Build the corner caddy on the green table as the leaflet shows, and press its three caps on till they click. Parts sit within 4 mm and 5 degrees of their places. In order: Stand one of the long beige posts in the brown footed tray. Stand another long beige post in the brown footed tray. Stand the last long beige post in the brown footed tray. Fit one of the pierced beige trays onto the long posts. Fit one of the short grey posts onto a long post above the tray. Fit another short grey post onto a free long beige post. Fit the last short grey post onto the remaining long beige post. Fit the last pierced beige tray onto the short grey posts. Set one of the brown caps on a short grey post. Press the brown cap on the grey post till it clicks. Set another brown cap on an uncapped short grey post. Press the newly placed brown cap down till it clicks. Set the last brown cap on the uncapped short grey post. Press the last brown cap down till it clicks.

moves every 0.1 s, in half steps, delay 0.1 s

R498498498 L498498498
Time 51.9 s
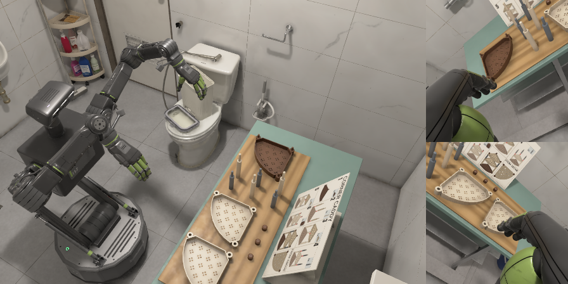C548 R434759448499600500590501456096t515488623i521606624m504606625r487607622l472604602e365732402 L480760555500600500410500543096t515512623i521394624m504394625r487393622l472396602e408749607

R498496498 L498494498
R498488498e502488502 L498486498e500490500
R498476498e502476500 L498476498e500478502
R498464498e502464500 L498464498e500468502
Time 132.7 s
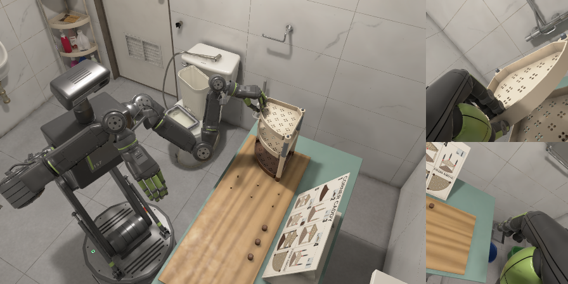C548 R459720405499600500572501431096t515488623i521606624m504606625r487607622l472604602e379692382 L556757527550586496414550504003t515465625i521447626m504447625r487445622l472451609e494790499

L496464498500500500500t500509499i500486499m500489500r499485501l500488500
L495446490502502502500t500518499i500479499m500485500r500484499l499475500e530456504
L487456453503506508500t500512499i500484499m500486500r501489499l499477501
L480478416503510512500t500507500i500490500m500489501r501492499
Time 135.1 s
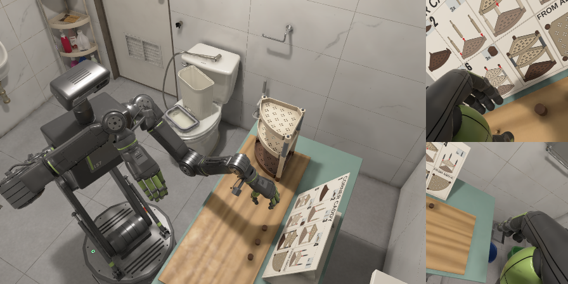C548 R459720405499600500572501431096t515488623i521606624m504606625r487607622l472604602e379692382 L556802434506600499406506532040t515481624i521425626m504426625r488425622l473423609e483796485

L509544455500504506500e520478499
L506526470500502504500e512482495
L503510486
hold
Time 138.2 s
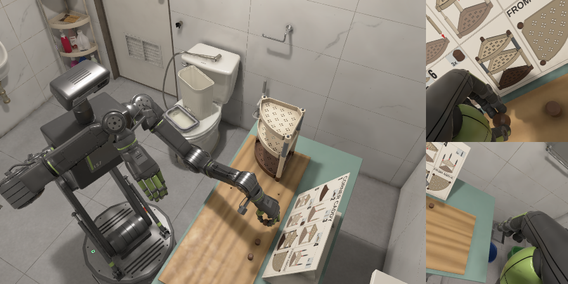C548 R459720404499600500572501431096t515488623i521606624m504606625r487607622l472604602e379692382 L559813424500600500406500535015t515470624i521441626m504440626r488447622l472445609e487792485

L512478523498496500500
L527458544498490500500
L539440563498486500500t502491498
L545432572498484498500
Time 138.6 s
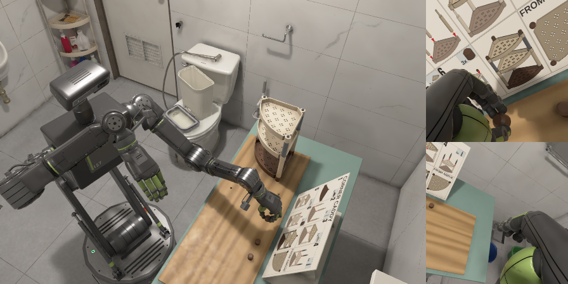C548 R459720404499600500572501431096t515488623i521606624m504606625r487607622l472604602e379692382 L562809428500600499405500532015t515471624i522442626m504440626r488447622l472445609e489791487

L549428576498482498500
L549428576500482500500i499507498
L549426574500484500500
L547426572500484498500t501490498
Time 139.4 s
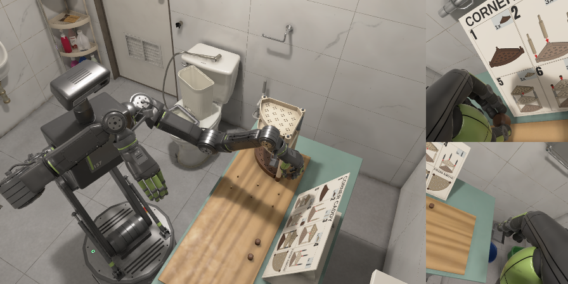C548 R459720405499600500572501431096t515488623i521606624m504606625r487607622l472604602e379692382 L584779459501600498400502508014t515470625i521441626m504440625r488447622l472445609e503772495

L541426575500484496500
L538428579500484496500
L534432583502484498500
L530434584502484498500
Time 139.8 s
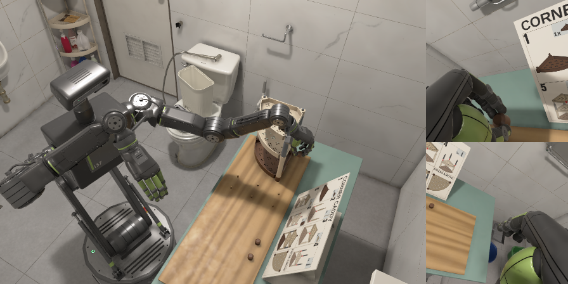C548 R459720405499600500572501431096t515488623i521606624m504606625r487607622l472604602e379692382 L594764476503600498400503495014t515471624i521442626m504440625r488447622l472445609e508758500

L523438590500484496500
L519444596500484496500
L515452601502484498500
L509460601502484500500
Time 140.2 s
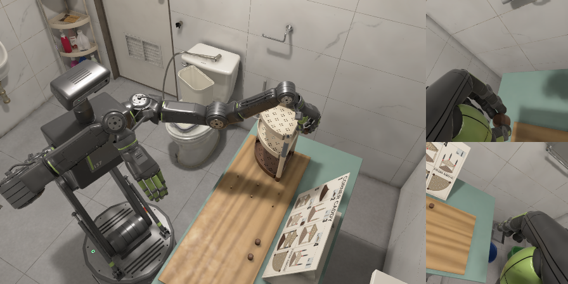C548 R459720405499600500572501431096t515488623i521606624m504606625r487607622l472604602e379692382 L600752496505600499402504483014t515471624i521442626m504441625r488447622l472445609e510744506

L504468603500484502500
L499476594500486504500
L497484574502490502500
L494490550502492502500
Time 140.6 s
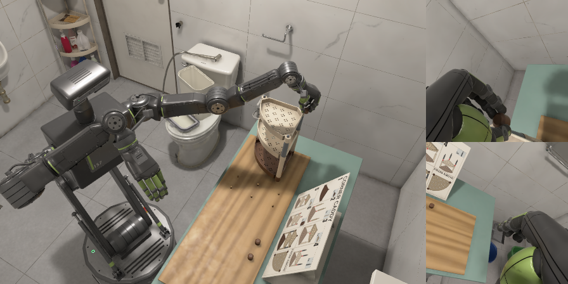C548 R459720405499600500572501431096t515488623i521606624m504606625r487607622l472604602e379692382 L602745517503600500404502472014t515471624i521442626m504441625r488447622l472445609e510732515

L496496524
hold
hold
hold
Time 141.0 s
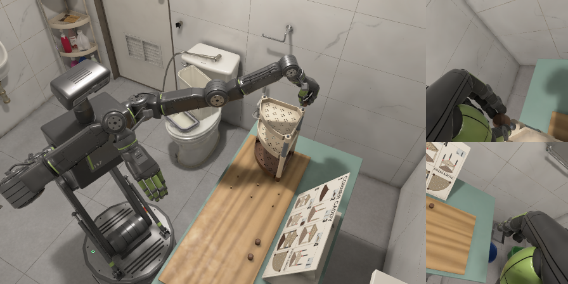C548 R459720405499600500572501431096t515488623i521606624m504606625r487607622l472604602e379693382 L602744524501600501405501469014t515471624i521442626m504441625r488447622l472445609e509727518

hold
L494496500
L494502500496500500500
L492512503492500499500
L492518505492500497500
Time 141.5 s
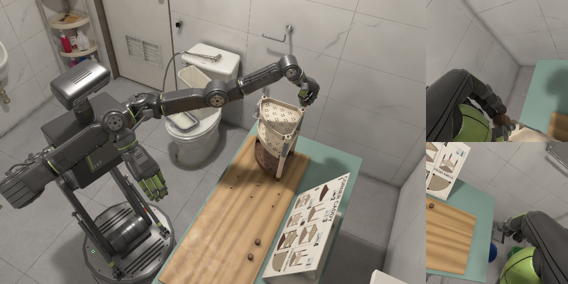C548 R459720405499600500572501431096t515488623i521606624m504606625r487607622l472604602e379693382 L602745524501600500405501469014t515471624i521442626m504441625r488447622l472445609e509728518

L494518504
L494516502498500500500
L494516500
L494514500
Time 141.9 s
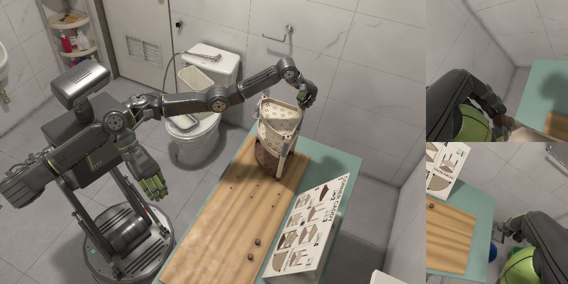C548 R459720405499600500572501431096t515488623i521606624m504606625r487607622l472604602e379693382 L602749525502600496405501469014t515471624i521442626m504441625r488447622l472445609e510737519

hold
hold
L496498500t500489498i500507498m500502500
hold
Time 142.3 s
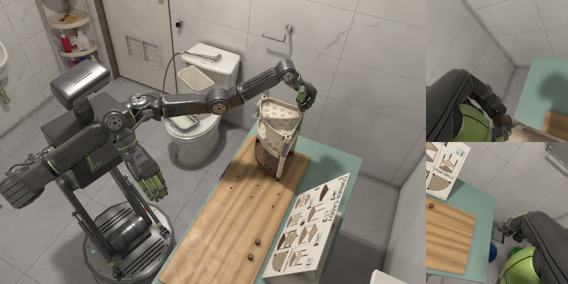C548 R459720405499600500572501431096t515488623i521606624m504606625r487607622l472604602e379693382 L602751525502600496405501469014t515471624i521442626m504441625r488447622l472445609e510739520

L496496500t500495499i500504499m500501500
L496494500t501500500i499500500m500501500
L496488500t501503499i499498499m500498499r500498500l500498500
L496480500t501504499i500496499m500496499r500495500l500495500
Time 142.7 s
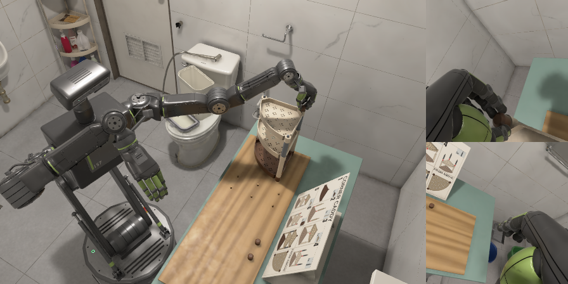C548 R459720405499600500572501431096t515488623i521606624m504606625r487607622l472604602e379693382 L602751525502600496405501469016t515471625i521441626m504440626r488447622l472445609e510739520

L492472495502500496500t500510499i500486499m500491499r500483500l499486500
L487470491505500490500t500511500i500485500m500487500r500480500l499483501
L475480486509500485500t500506500i500489500r500485500l500487501
L464496477511498483500i500496500r500492500l501491500
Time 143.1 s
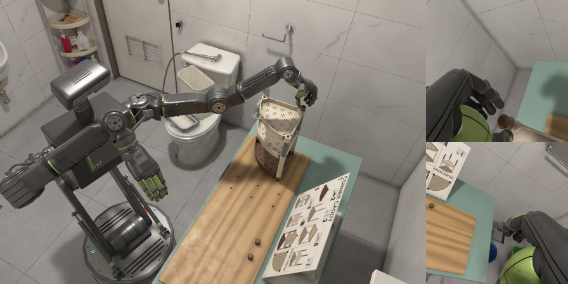C548 R459720405499600500572501431096t515488623i521606624m504606625r487607622l472604602e379693382 L601746524505600498405504469034t515480624i521429625m504431625r488433622l471433609e510739519

L464508477511498483500
L475514486509500485500
L486520495507500490500
L494528500502500496500l500499500
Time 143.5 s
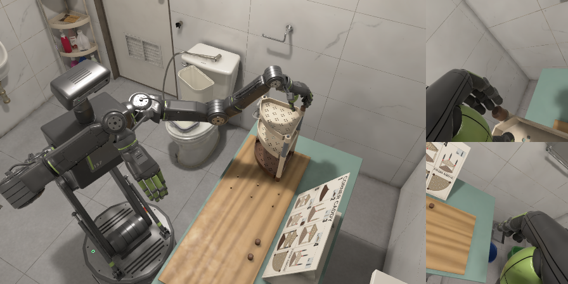C548 R459720404499600500572501431096t515488623i521606624m504606625r487607622l472604602e379693382 L595748520518598505407519469041t516482624i521425625m504425625r487425622l472424609e510757521

L498534500t499499501
L498542500m500501502
L500544500
hold
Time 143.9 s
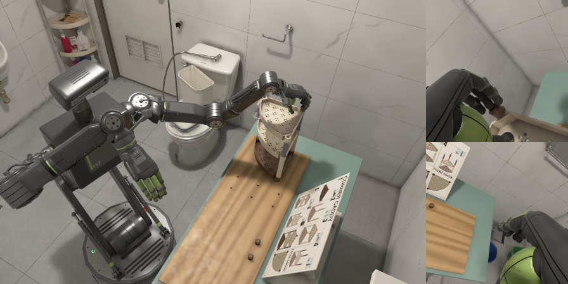C548 R458719404499600500572501431096t515488623i521606624m504606625r487607622l472604602e379692382 L595750520524597507408525470042t515481624i521425625m504423622r487425622l472423609e508763522

L506542500m500504504
Lm500505505
L506530500m500506505
L504508500
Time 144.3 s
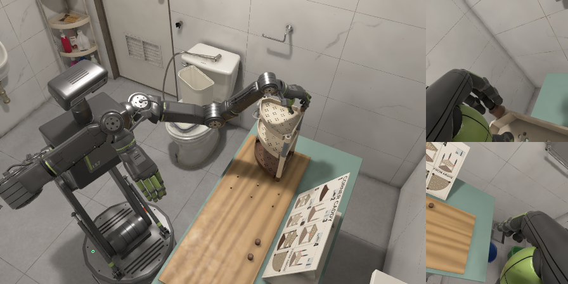C548 R458719404499600500572501431096t515488623i521606624m504606625r487607622l472604602e379693382 L594750520525596508408526470042t515481625i521425625m504422623r487425622l472423609e508764523

L506476500m500507504
L504438500
L498424500m500501500
L490450499m500498498
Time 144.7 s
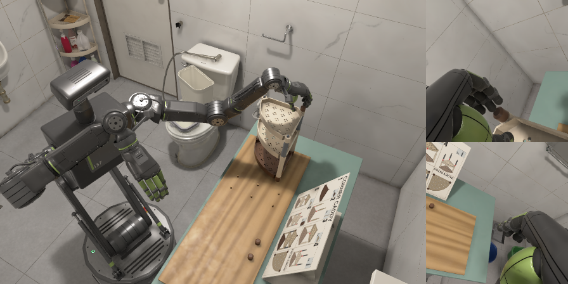C548 R460720405499600500572501431096t515488623i521606624m504606625r487607622l472604602e379693382 L596745520520598507407521470039t515481625i521425625m504429628r487425622l472423609e510755520

Lm500497497
hold
hold
Lm500499500
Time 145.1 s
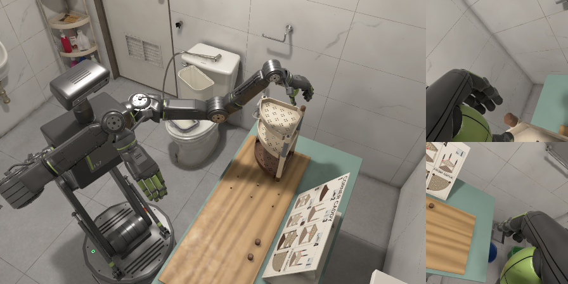C548 R458719405499600500572501431096t515488623i521606624m504606625r487607622l472604602e379692382 L595739520520598507407521469040t515481625i521425625m504427625r487425622l472423609e510750519

L494494498500502500500
L488488479500508500500
L481486458500512502500
L471496432502516504500
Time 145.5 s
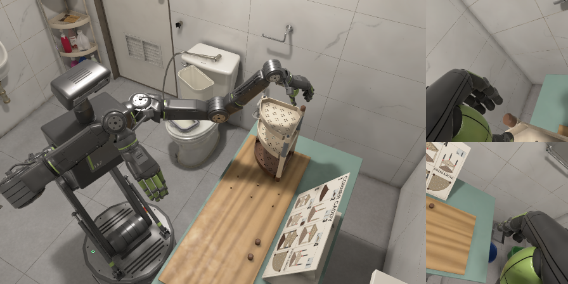C548 R459720405499600500572501431096t515488623i521606624m504606625r487607622l472604602e379693382 L595738519520598506406521472040t515481625i521425625m504426625r487425622l472423609e510750518

L462508411502518504500e498522474
L459520401502516504500
L459522403502514504500
L461526405502514504500
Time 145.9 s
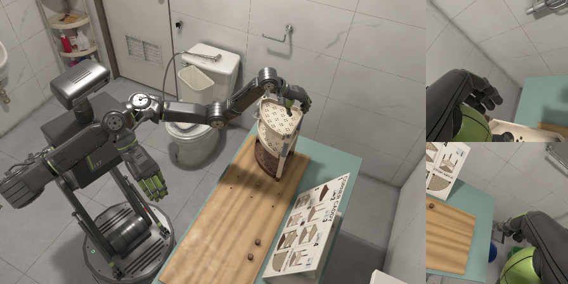C548 R459719404499600500572501431096t515488623i521606624m504606625r487607622l472604602e379692382 L588740501518598505403518483040t515481625i521425625m504426625r487425622l472423609e510754513

L461526405500514504500
L461530407500514504500
L461536407502514504500
L464540411502514504500
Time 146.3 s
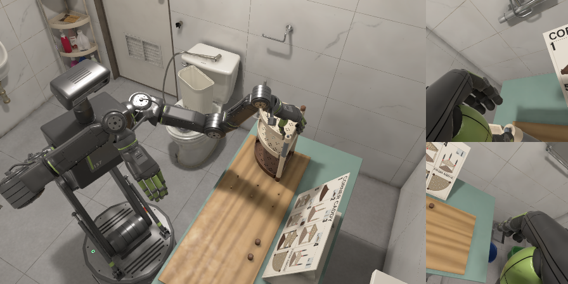C548 R459720405499600500572501431096t515488623i521606624m504606625r487607622l472604602e379692382 L580747480516599504401516494040t515481625i521425625m504426625r487425622l472423609e508761504

L464544411500516504500
L464550415500516506500
L466554417500516506500
L468558421500516504500
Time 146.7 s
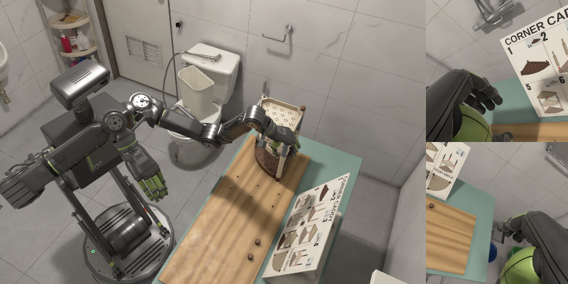C548 R459720405499600500572501431096t515488623i521606624m504606625r487607622l472604602e379692382 L572757461513599503401512505040t515481625i521425625m504426625r487425622l472423609e504768495

L468564421500516504500
L467566425500514504500
L469570428500514504500
L471572430500516504500
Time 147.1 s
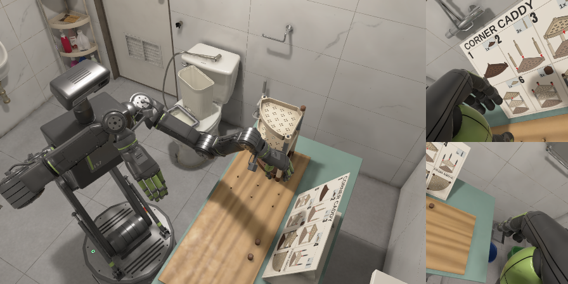C548 R459720405499600500572501431096t515488623i521606624m504606625r487607622l472604602e379692382 L566771444510600502402509516040t515481625i521425625m504426625r487425622l472423609e499776489

L471574430500516506500
L471574434498516506500
L471576434498516504500
L473576434500516504500
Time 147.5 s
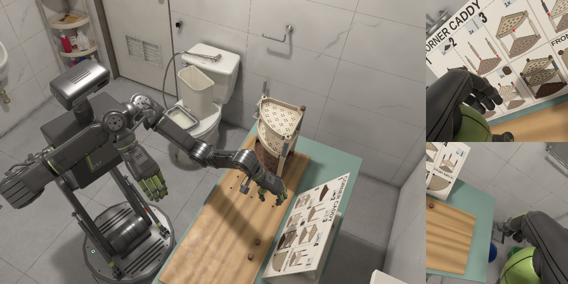C548 R459720404499600500572501431096t515488623i521606624m504606625r487607622l472604602e379692382 L560787429506600501404505528040t515481625i521425625m504426625r487425622l472423609e493783484

L475574436500516504500e483514485
L475574438500516506500e494506496
L476568444498514506500e494504494
L483550459498512504500
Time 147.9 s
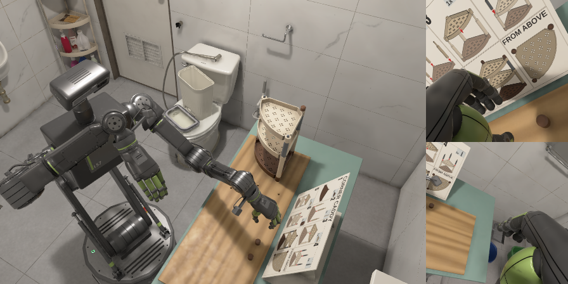C548 R459720404499600500572501431096t515488623i521606624m504606625r487607622l472604602e379692382 L554804415502600500408501539040t515481625i521425625m504426625r487425622l472423609e489787482

L488530473498508502500
L493512487
L496502498
hold
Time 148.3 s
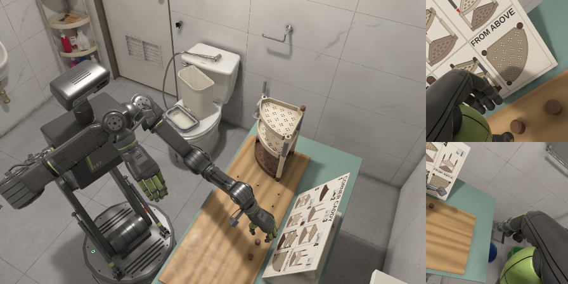C548 R459720404499600500572501431096t515488623i521606624m504606625r487607622l472604602e379692382 L551812408500600499411500545040t515481625i521425625m504426625r487425622l472423609e488787480

hold
L494518502t500494500i500505500m500505500r500506500l500505500
L490540501
L490548501t500494500i500505500m500505500r500506500l500505500
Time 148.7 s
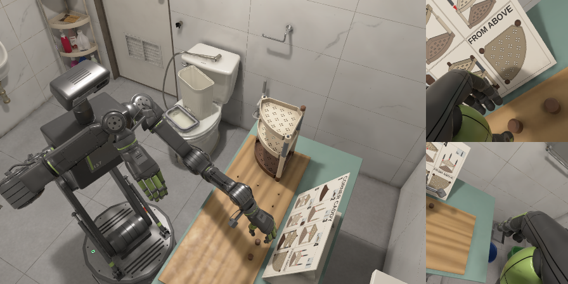C548 R459720404499600500572501431096t515488623i521606624m504606625r487607622l472604602e379692382 L551815408500600499411500545035t515478625i521428625m504428625r487428622l472425609e487788480

L496540502t500494500i500505500m500505500r500506500l500505500
L498528502t500495500i500505500m500505500r500506500l500505500
L498518502t500495500i500505500m500505500r500506500l500505500
Lt500495500i500505500m500505500r500506500l500505500
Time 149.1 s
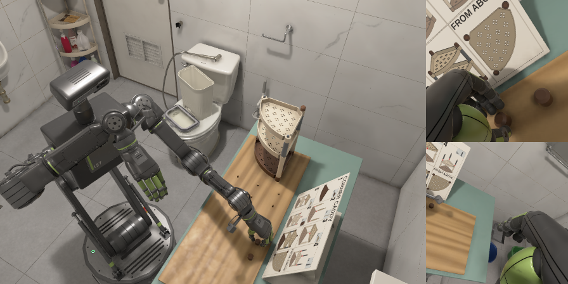C548 R459720404499600500572501431096t515488623i521606624m504606625r487607622l472604602e379692382 L550824408500600499411500545022t515471625i521434625m504434625r487436622l472432609e485792481

Lt500495500i500505500m500505500r500506500l500505500
Lt500499500i500505500m499500500r500506500l500506500
Li500505500m500499499r500506500l500506500
L500482502t500493498i500502499m500502499r500502500
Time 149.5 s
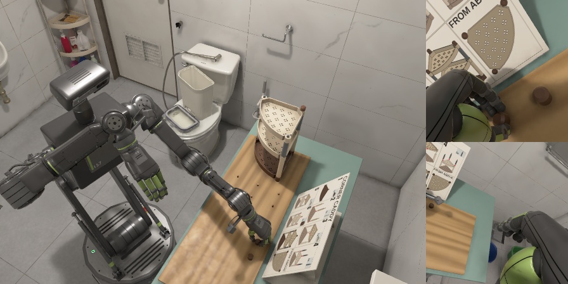C548 R459720404499600500572501431096t515488623i521606624m504606625r487607622l472604602e379692382 L550824408500600499411500545017t515470625i521439626m504437626r487443622l472438609e485792481

L500464500t501488496i500503498m500504499
L498444500t501491498i500500499m500503500
L496440502i500502499m500504499
L498458502i500504499
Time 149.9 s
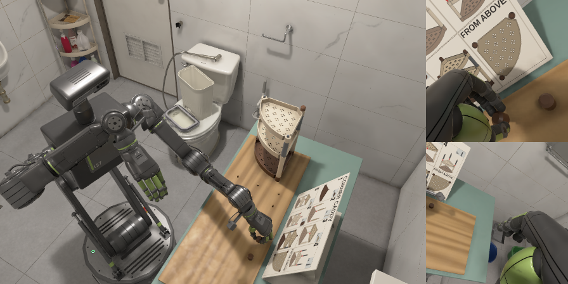C548 R459720404499600500572501431096t515488623i521606624m504606625r487607622l472604602e379692382 L550816408500600499411500545014t515466624i521438625m504436626r487444622l472442609e486790481

L498482500
hold
hold
hold
hold
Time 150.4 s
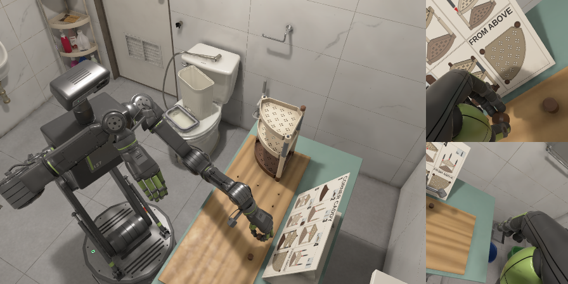C548 R459720404499600500572501431096t515488623i521606624m504606625r487607622l472604602e379692382 L550813408500600499411500545014t516467625i521439625m503437626r487444622l472442609e487788480

L500478524500498498500e513498519
L500456548500494498500e520500534
L503440568500490498500t499492498m501505498
L502432576500490498500t500491497e525496542
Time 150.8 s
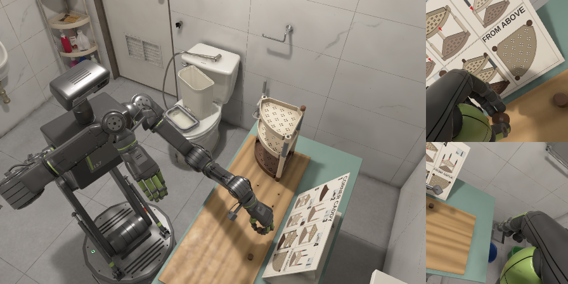C548 R459720404499600500572501431096t515488623i521606624m504606625r487607622l472604602e379692382 L551807415501600499409501542014t516467625i521439625m504437626r487444622l472442609e489789484

L502426580502488498500t500490497m501506498e529490544
L502426580502488498500i500504499
L502426578502490498500
L502424580502490498500m500506497
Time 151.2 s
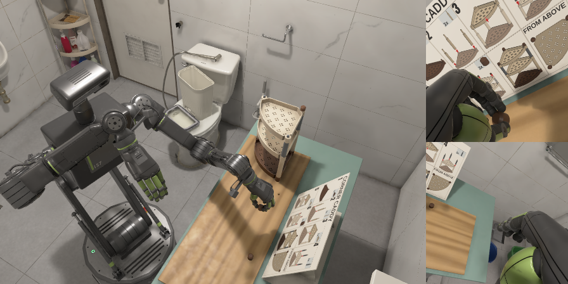C548 R459720405499600500572501431096t515488623i521606624m504606625r487607622l472604602e379693382 L552792432503600500406503534014t515466624i521439625m504437626r487444622l472442609e494788493

L502426580502490500500
L502428580502490500500
L502428582502490498500
L500428582502490498500
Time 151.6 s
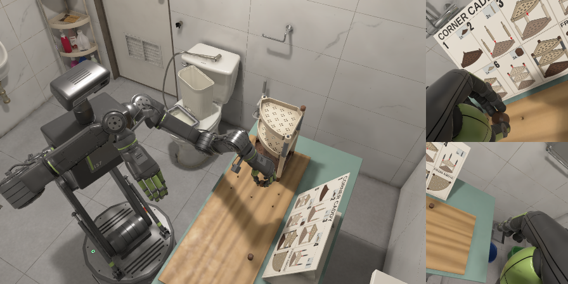C548 R459720405499600500572501431096t515488623i521606624m504606625r487607622l472604602e379693382 L553777449504600501404503527013t515466624i521439625m504437625r487444622l472442609e499784501

L500428582502490498500e528454554
L500430582502490498500e535432593
L502434586504490498500e532416613
L501438588502488500500e518420606
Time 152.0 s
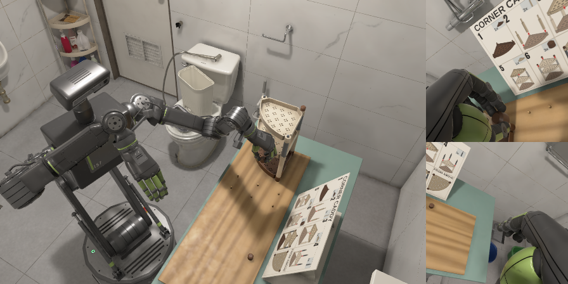C548 R459720404499600500572501431096t515488623i521606624m504606625r487607622l472604602e379692382 L554763467505600503402505520013t515466624i521439625m504437625r487444622l472442609e505774514

L501440590502488500500e505432595
L501444592502490500500e496442584
L503450592502490500500e488454575
L505454597502488500500e485460567
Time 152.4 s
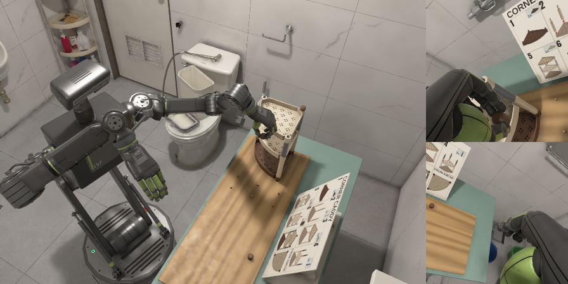C548 R459720405499600500572501431096t515488623i521606624m504606625r487607622l472604602e379693382 L555751487505600505401504512013t515466624i521439625m504437625r487444622l472442609e507759535

L507462599502488500500e476460574
L507470601502488500500e468454582
L508476603502488500500e462462579
L508482603500488500500
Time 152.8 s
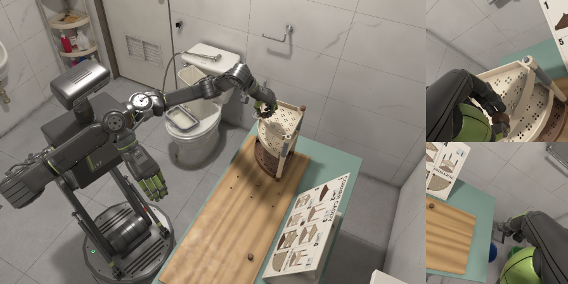C548 R459719405499600500572501431096t515488623i521606624m504606625r487607622l472604602e379693382 L557744509504600507400504503013t515466624i521439625m504437625r487444622l472442609e502749551

L510488603500486500500
L512494603502486500500
L513498597502488500500
L509500589502488500500
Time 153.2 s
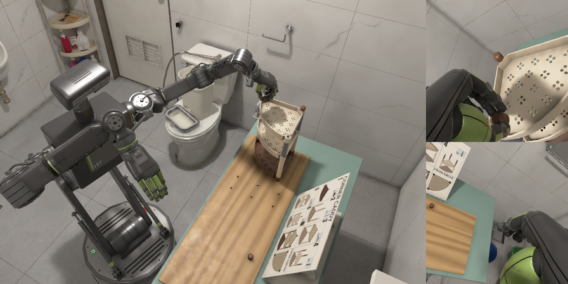C548 R459720405499600500572501431096t515488623i521606624m504606625r487607622l472604602e379693382 L561743531503600508400503493013t515466624i521439625m504437625r487444622l472442609e494744565

L507500569502490500500
L503500544502494500500
L501498520
L500498506500498500500
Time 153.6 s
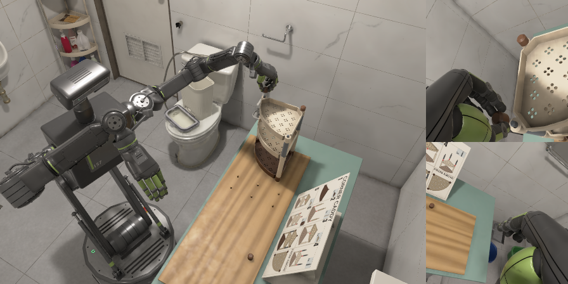C548 R459719405499600500572501431096t515488623i521606624m504606625r487607622l472604602e379693382 L562744544501600509401503487013t515466624i521439625m504437625r487444622l472442609e487740572

hold
hold
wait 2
L496496498
L494496498
